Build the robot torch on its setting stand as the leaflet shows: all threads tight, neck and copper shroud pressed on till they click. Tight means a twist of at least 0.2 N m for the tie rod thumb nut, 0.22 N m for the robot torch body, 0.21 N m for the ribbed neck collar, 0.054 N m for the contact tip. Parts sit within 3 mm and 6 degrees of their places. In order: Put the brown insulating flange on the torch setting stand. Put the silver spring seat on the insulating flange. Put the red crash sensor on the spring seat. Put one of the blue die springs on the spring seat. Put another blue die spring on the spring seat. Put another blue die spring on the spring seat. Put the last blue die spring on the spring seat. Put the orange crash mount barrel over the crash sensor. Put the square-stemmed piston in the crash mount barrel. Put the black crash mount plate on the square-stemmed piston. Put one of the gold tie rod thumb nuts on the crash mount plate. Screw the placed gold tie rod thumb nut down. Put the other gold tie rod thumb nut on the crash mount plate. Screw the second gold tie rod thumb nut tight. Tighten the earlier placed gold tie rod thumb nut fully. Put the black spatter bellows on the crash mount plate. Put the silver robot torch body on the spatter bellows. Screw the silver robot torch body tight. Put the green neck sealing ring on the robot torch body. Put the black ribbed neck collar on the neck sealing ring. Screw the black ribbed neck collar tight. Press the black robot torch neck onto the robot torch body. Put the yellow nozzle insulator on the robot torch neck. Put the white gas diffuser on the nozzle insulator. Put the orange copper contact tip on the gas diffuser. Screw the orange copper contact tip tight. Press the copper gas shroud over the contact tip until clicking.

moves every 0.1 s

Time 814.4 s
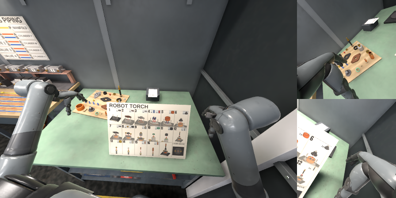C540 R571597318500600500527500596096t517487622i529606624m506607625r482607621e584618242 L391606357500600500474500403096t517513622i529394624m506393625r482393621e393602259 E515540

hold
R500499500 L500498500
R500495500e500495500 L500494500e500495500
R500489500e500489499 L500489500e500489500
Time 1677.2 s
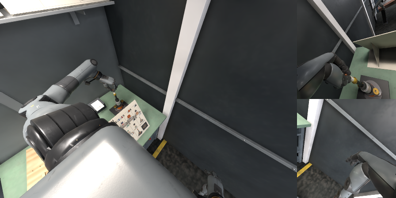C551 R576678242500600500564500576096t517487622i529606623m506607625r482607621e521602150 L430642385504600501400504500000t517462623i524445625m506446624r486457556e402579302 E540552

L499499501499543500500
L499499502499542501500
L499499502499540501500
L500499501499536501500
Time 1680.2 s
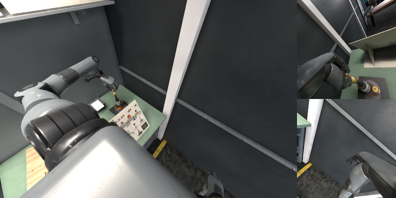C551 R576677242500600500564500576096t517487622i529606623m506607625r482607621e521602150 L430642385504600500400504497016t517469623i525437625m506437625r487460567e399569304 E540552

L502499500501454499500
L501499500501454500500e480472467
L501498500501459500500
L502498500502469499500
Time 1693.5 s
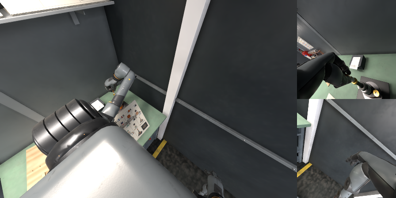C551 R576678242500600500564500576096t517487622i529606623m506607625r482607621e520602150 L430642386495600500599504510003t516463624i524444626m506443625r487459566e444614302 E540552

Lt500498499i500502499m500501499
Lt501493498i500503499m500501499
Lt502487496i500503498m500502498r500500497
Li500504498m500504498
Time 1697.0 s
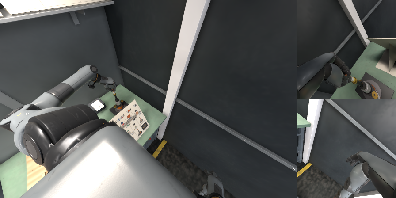C551 R576678242500600500564500576096t517487622i529606623m506607625r482607621e520602150 L430642385503600502408504460000t517462623i524446625m506444624r486457556e396579289 E540552

L499499501500543500500
L499499501499543499500
L499499501499543500500
L500499501499543500500
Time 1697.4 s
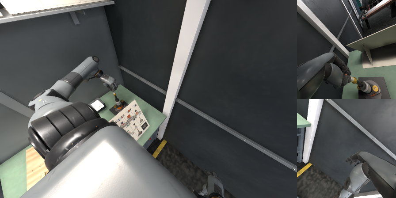C551 R576678242500600500564500576096t517487622i529606623m506607625r482607621e521602150 L429642385504600500403504524000t517462623i524446625m506444624r486457556e404579306 E540552

L499498501499542501500
L499498501499540501500
L500498501499537501500e526492530
L500498501499529501500e519489522
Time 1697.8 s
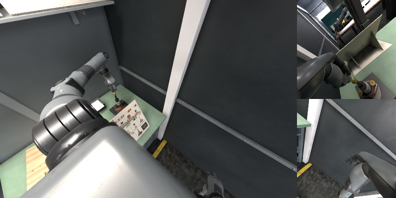C551 R576678242500600500564500576096t517487622i529606623m506607625r482607621e520602150 L429642385503600497432504573000t517462623i524446625m506444624r486457556e416577321 E540552

L499498500500519500500
L499498500500510500500e505494506
Lt499493498m500504498
Lt499495499i500504499m500503499
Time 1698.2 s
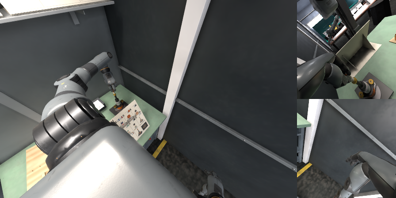C551 R576678242500600500564500576096t517487622i529606623m506607625r482607621e521602150 L429642385503600497442504581000t516462623i524446625m506444624r486457556e419574325 E540552

Lt499493498m500503498r500500501
Lt500494499i500503499m500503499
Lt500498499i500501499m500501499r500500499
Lt500501500i500499500m500499500r500500499
Lt500501500i500499500
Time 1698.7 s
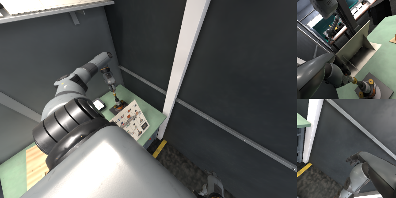C551 R576678242500600500564500576096t517487622i529606623m506607625r482607621e520602150 L429642385503600497442504581002t516463624i524445625m506443625r486457556e419574325 E540552

Lt500502500i500498500m500498500
Lt500503500i500497500m500498500
Lt500506500i501492500m500495500r500501502
Lm500494500r500501505
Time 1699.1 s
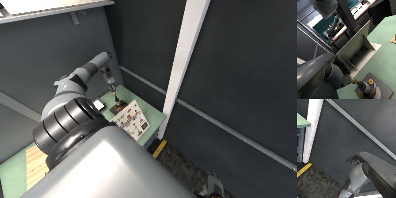C551 R576678242500600500564500576096t517487622i529606623m506607625r482607621e520602150 L429642386503600497442504581010t516467624i525441625m506440625r486458557e419574325 E540552

Lm500496500r500502507
Lt501501500i500499500m500499500r500502506
L500500499500498500500r500501505
L500500499500490500500
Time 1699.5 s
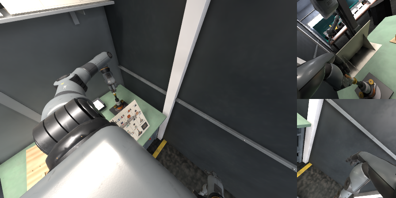C551 R576678242500600500564500576096t517487622i529606623m506607625r482607621e520602150 L429642385503600497441504580017t517470624i525437625m506436625r487460564e418574325 E540552

L500499499500480500500r500500502
L500499499500472500500
L500499499500468500500
L500499499501467499500
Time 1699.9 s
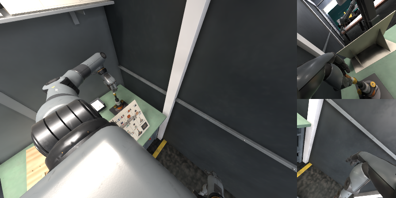C551 R576678242500600500564500576096t517487622i529606623m506607625r482607621e521602150 L429642385503600497415504552016t517470624i525437625m506437625r487460566e411573318 E540552

L501500499501470499500
L501500500500477500500
L501500500500484500500e488494486
L501500501501491499500
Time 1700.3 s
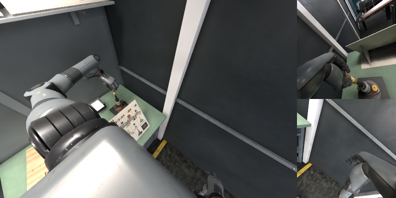C551 R576678242500600500564500576096t517487622i529606623m506607625r482607621e521602150 L429642385504600499402504518016t517470624i525437625m506437625r487460566e403572309 E540552

hold
L500500500
hold
L500500499
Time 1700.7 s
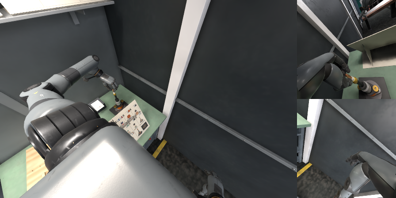C551 R576677242500600500564500576096t517487622i529606623m506607625r482607621e521602150 L429642385505600500401504516016t517470624i525437625m506437625r487460566e402571308 E540552

Le503513497
Le507527494
Le511532495
Le514531496
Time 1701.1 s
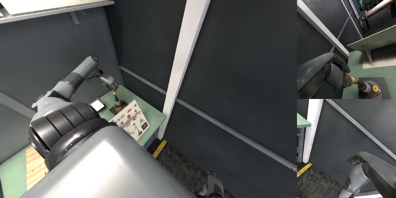C551 R576678242500600500564500576096t517487622i529606623m506607625r482607621e520602150 L429641385505600500401505516016t517470624i525437625m506437625r487460566e405581306 E540552

Le518530498
Le520528500
Le518522502
L501500499499500501500
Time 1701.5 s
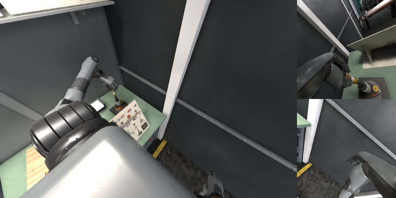C551 R576678242500600500564500576096t517487622i529606623m506607625r482607621e520602150 L429642385505600500401505516016t517470624i525437625m506437625r487460566e413592306 E540552

hold
L499500500
hold
hold
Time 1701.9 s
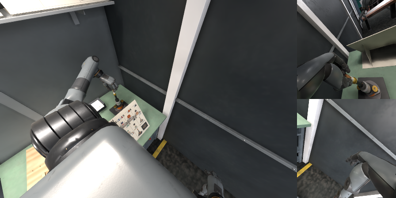C551 R576678242500600500564500576096t517487622i529606623m506607625r482607621e521602150 L429642385504600499401504516016t517470624i525437625m506437625r487460566e413593306 E540552

L501500500500492500500
L503501501500478500500
L502502500500467500500
L501501499501460500500
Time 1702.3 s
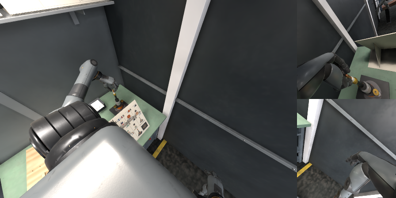C551 R576678242500600500564500576096t517487622i529606623m506607625r482607621e520602150 L430642385504600500402504479016t517470624i525437625m506437625r487460566e412597298 E540552

L501500499501456500500e504525457
L501500499501455499500
L502500500501455499500
L502500500501455500500
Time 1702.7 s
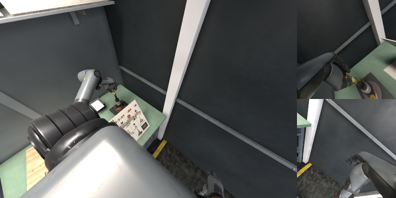C551 R576678242500600500564500576096t517487622i529606623m506607625r482607621e521602150 L430642385503600503438505422016t517470624i525437625m506437625r487460566e415607281 E540552

L502500500500455501500e527523475
L502500500500455500500
L503500501501455500500
L503501502500455501500
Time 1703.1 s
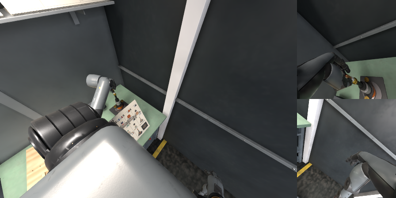C551 R576677242500600500564500576096t517487622i529606623m506607625r482607621e520602150 L431642386501600505501505400016t517470624i525437625m506437625r487460566e429617273 E540552

L502501502500455501500e541515507
L502501501500455501500e527508511
L502501501499456501500e515503517
L501500501499455501500
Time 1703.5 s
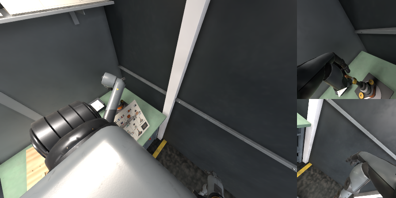C551 R576678242500600500564500576096t517487622i529606623m506607625r482607621e520602150 L430642386498600504564504423016t517470624i525437625m506437625r487460566e441621277 E540552

L500500502500455501500e529501531
L501500502499455501500
L501500501499457501500
L501500501499460501500
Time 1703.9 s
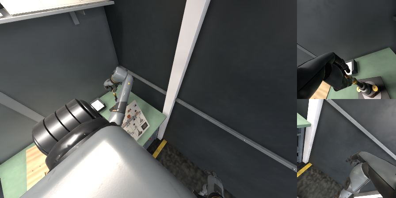C551 R576678242500600500564500576096t517487622i529606623m506607625r482607621e520602150 L430642386497600502598504479016t517470624i525437625m506437625r487460566e454620291 E540552

L500500500499467501500
L500499500499475501500
L500500500499485500500
L501500500
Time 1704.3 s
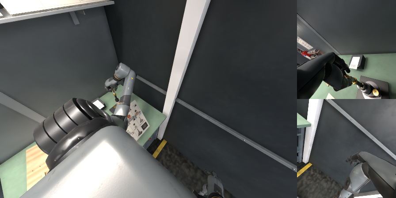C551 R576678242500600500564500576096t517487622i529606623m506607625r482607621e520602150 L430642386496600500599504510016t517470624i525437625m506437625r487460566e461617301 E540552

hold
hold
Lt500498500i500501500m500501500
Lt500494500i499506500m500505500
Lm500505500
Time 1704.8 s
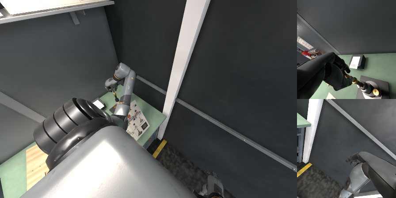C551 R576678242500600500564500576096t517487622i529606623m506607625r482607621e520602150 L430642386496600500599504510013t517468624i525439625m506438625r487460566e461617302 E540552

Lt500494500i499506500m500505500
Lt500494500i499506500m500505500
Lt500494500i499506500m500505500
Lt500498499i500503499m500501499
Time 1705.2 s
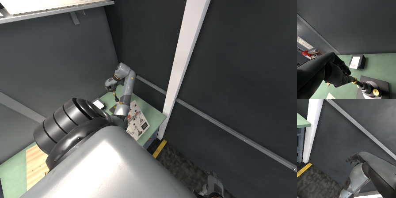C551 R576678242500600500564500576096t517487622i529606623m506607625r482607621e520602150 L430642386496600500599504510002t517463625i524445626m506443625r487460566e461617302 E540552

Lt501493497i500504498m500502498r500499499
Lt501489495i500505497m500504497r500500497
Lt501489496
Lr500500497
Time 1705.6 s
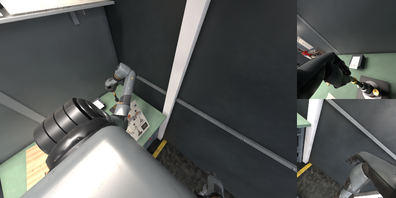C551 R576678242500600500564500576096t517487622i529606623m506607625r482607621e520602150 L431642386496600500599504510000t517461623i524446625m506444624r487460564e462617301 E540552

Lt501491497r500500497
Lr500500497
Lr500500497
L500499500500507500500
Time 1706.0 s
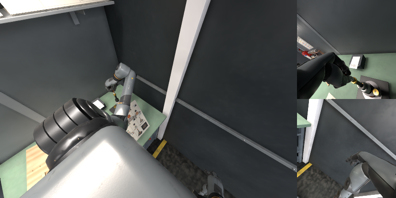C551 R576678242500600500564500576096t517487622i529606623m506607625r482607621e520602150 L430642386496600500599504510000t517461623i524446625m506444624r487460560e461617301 E540552

L500499500500520500500r500499497
L500499499500531500500
L500499498500538500500
L500499498500541500500r500499499e463506464
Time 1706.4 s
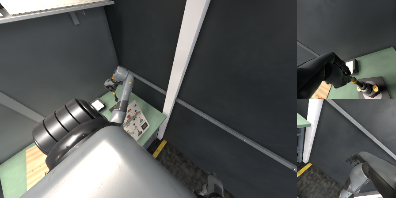C551 R576678242500600500564500576096t517487622i529606623m506607625r482607621e520602150 L431642386496600501595504468000t517461623i524446624m506444624r487459557e455620291 E540552

L500499499501542500500
L500499499500543499500e461498468
L500499499500543499500
L500499499501543500500
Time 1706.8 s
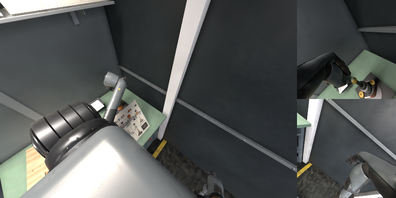C551 R576678242500600500564500576096t517487622i529606623m506607625r482607621e521602150 L431642386497600503557504418000t517461623i524446624m506444624r487458557e438620278 E540552

L500499499501543499500
L499499499500542499500
L498499500500542499500
L498499500500543499500
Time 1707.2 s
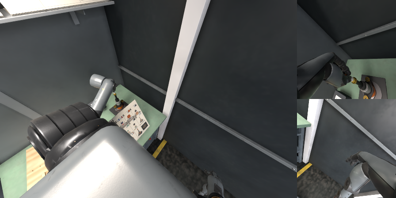C551 R576678242500600500564500576096t517487622i529606623m506607625r482607621e520602150 L431642385500600504496504400000t517461623i524446624m506444624r487458557e421612272 E540552

L499499500500543499500
L498499500500542499500
L498499500500543499500
L499499501500543499500e486479530
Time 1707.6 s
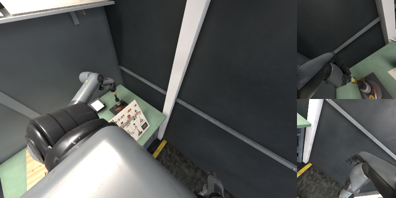C551 R576678242500600500564500576096t517487622i529606623m506607625r482607621e521602150 L431642385502600504436504423000t517461623i524446624m506444624r487458557e407600278 E540552

L499499501500542499500
L499499501499543499500
L499499501499543500500
L499499501499543500500
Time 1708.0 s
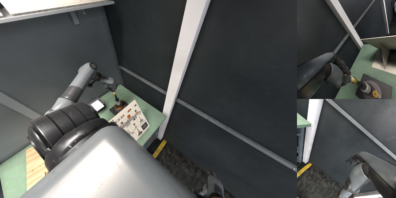C551 R576677242500600500564500576096t517487622i529606623m506607625r482607621e521602150 L430642385504600502403504477000t517461623i524446624m506444624r487458557e406592294 E540552

L499499501499543500500
L499499502499542500500
L499499502499543500500
L500498501500541500500e518477538
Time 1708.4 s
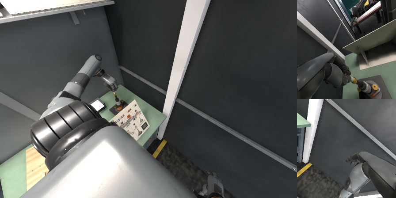C551 R576677242500600500564500576096t517487622i529606623m506607625r482607621e521602150 L430643385504600499409504540000t517461623i524446624m506444624r487458557e413585313 E540552

L500498501500538500500e515473533
L498498501499531501500e515478526
L498498501499523501500e513485518
L499498500500514500500
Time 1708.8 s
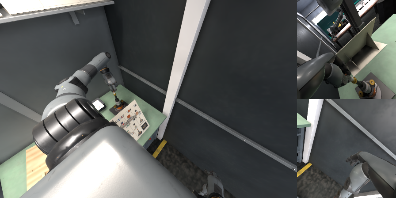C551 R576678242500600500564500576096t517487622i529606623m506607625r482607621e520602150 L429643386503600497437505578000t517461623i524446624m506444624r487458557e419576324 E540552

L500498500
hold
hold
hold
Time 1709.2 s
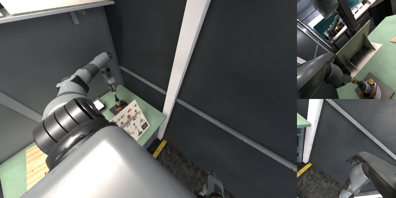C551 R576678242500600500564500576096t517487622i529606623m506607625r482607621e521602150 L429643386503600497441505581000t517461623i524446624m506444624r487458557e420576325 E540552

hold
hold
L501498499
L501497499
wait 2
